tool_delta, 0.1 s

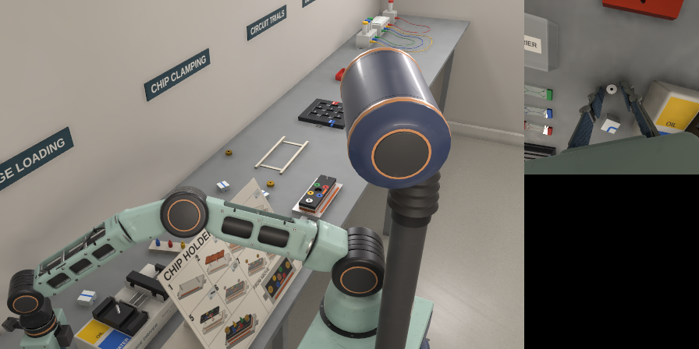R -490 989 692, 0 100 0, -2 0 100, 38. Base. Camera 1011, -2 55 84, 100 4 0

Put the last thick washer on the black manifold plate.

R500500503500500500501 B500500500
